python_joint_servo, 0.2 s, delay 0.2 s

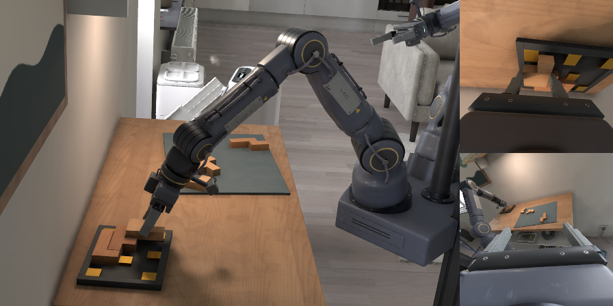R joints 44 0 3 101 53 97 80, 366 -288 1132, 35 90 -27, 86 -42 -28, 110. L joints 49 27 -28 81 30 36 -48, 299 725 861, 31 28 -91, -68 73 -1, 53. Torso joints 447. Base. Camera -721 1600 1597, 62 -69 -38, -72 -69 7
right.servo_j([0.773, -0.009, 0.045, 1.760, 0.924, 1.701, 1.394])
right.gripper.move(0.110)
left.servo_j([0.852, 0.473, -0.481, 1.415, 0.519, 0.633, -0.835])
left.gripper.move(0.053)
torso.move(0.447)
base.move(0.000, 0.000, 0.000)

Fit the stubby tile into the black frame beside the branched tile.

left.servo_j([0.866, 0.492, -0.468, 1.414, 0.534, 0.616, -0.851])
left.gripper.move(0.041)
